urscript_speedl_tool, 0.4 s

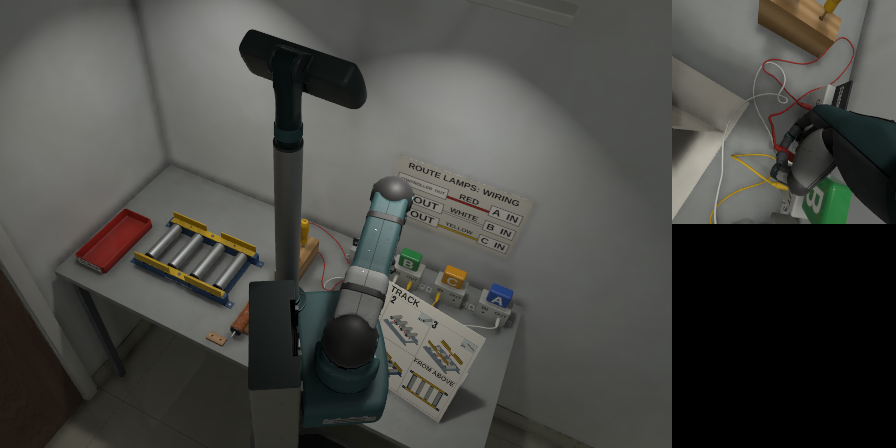R 263 1360 1041, 41 80 -44, -55 60 58, 0, tips 17 36 106, 19 56 108, 7 45 62. Base. Camera 1473, 5 73 68, 100 -7 0

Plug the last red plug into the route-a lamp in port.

speedl(in_tool([-0.108, -0.162, 0.144, -0.01, -0.30, -0.35]), a=5)
rq_move(255)
set_thumb([0.000, 0.000, 0.000])
set_index([0.000, 0.000, 0.000])
set_middle([0.000, 0.000, 0.000])
set_base([0.000, 0.000, 0.000])
